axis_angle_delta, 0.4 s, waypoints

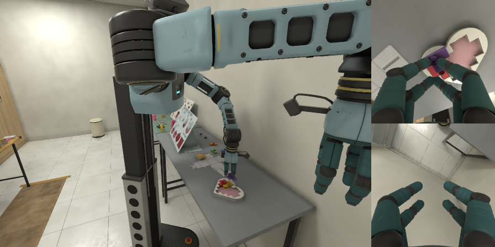R 501 -460 439, 1 0 -100, 42 91 0, 34, tips 19 -25 131, 19 25 131, -19 25 131, -19 -24 131. L 371 66 74, 0 1 -100, 4 -100 -1, 9, tips 19 13 130, 19 -12 131, -19 -4 130, -19 6 130. Base. Camera 317 -732 615, -21 92 -32, 97 22 0

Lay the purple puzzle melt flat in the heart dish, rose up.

right position: 0.0 0.0 0.0; gripper: 3.4; thumb: 0.0 0.0 0.0; index: 0.0 0.0 0.0; middle: 0.0 0.0 0.0; ring: 0.0 0.0 0.0
left position: -0.5 -8.3 -1.7; rotation: -0.19 -0.06 0.98 1.9; gripper: 0.0; thumb: 0.0 -1.3 -0.5; index: 0.0 2.1 -1.0; middle: 0.0 1.9 -1.1; ring: 0.0 -1.8 -1.0
base: 0.0 0.0 0.0
